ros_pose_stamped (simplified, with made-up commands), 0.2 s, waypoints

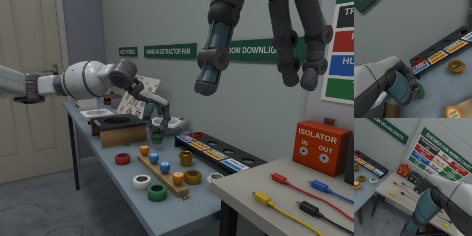R 551 -369 356, 0 0 -100, 100 0 0, 119, tips 21 -14 152, 30 130 154, 6 130 155. L 732 274 94, 4 0 -100, -100 -4 -4, 18, tips 22 -37 152, 30 -75 153, 5 -76 154. Base. Camera 332 -561 379, 49 83 -25, 86 -50 1
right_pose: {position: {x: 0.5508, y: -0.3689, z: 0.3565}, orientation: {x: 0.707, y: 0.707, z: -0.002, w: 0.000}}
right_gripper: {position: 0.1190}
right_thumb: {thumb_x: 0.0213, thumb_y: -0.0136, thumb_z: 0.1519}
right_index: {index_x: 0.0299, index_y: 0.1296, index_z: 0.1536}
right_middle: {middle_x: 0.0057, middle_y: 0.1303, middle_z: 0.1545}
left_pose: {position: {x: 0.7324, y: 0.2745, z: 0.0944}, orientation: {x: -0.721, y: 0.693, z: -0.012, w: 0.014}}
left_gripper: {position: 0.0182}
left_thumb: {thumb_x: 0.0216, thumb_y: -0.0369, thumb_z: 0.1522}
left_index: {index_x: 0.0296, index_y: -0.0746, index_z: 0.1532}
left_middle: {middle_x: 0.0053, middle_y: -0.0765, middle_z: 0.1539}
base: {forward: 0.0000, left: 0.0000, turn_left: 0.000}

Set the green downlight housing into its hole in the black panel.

right_pose: {position: {x: 0.5518, y: -0.3689, z: 0.3563}, orientation: {x: 0.707, y: 0.707, z: 0.000, w: 0.000}}
right_thumb: {thumb_x: 0.0212, thumb_y: -0.0135, thumb_z: 0.1519}
left_pose: {position: {x: 0.7819, y: 0.2035, z: 0.1189}, orientation: {x: -0.617, y: 0.787, z: -0.008, w: 0.008}}
left_gripper: {position: 0.0093}
left_thumb: {thumb_x: 0.0225, thumb_y: -0.0429, thumb_z: 0.1502}
left_index: {index_x: 0.0296, index_y: -0.0704, index_z: 0.1523}
left_middle: {middle_x: 0.0062, middle_y: -0.0727, middle_z: 0.1532}
base: {forward: -0.0006, left: 0.0008, turn_left: 0.000}
